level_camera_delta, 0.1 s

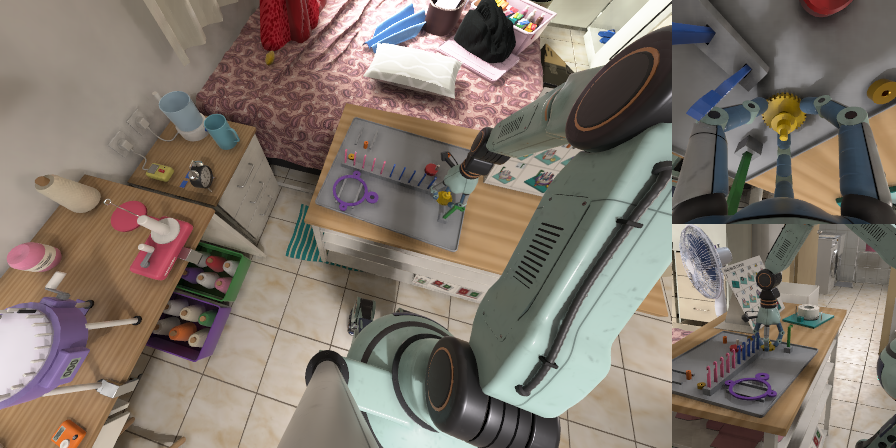R 375 682 366, 0 100 0, 100 0 -4, 43, tips 0 -29 146, 25 14 146, -26 15 146. Base. Camera 704, 0 93 36, 100 0 0

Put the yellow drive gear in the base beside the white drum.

R500497500500500500485t500508498i491495497m509495497
